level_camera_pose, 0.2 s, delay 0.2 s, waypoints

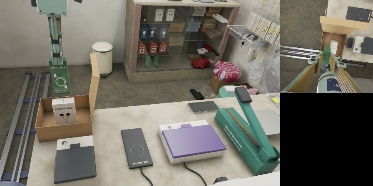R -258 380 679, -7 100 -2, 24 0 -97, 24. Camera 679, 5 61 79, 100 -9 0
R435595420493600498524500403024

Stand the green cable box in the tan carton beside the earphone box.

R436616419493600499524500403022
